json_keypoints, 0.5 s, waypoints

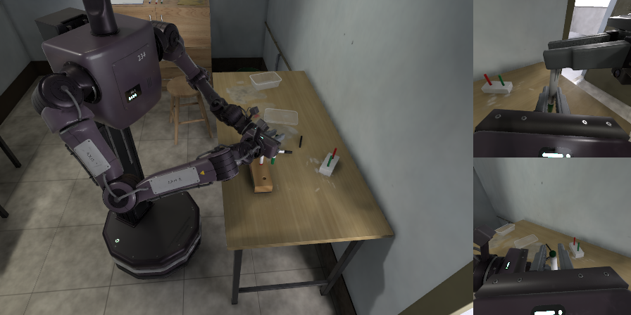R 575 144 985, 26 93 -24, 96 -27 0, 23. L 576 143 905, 92 -17 -34, -18 -98 0, 13. Base. Camera 751 -598 1614, -28 65 -71, 90 43 3
{"right": {"points": [543.5, 32.1, 1013.9, 554.2, 150.0, 984.8, 595.5, 138.4, 984.7]}, "left": {"points": [464.7, 163.7, 946.5, 572.6, 127.3, 905.2, 578.5, 159.5, 905.2]}, "base": [0.0, 0.0, 0.000]}

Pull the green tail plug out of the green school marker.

{"right": {"points": [543.4, 32.1, 1015.9, 565.2, 146.9, 986.8, 584.5, 141.5, 986.8]}, "left": {"points": [464.5, 163.1, 946.8, 573.5, 132.7, 905.5, 577.2, 152.8, 905.5]}, "base": [0.3, 0.6, 0.000]}
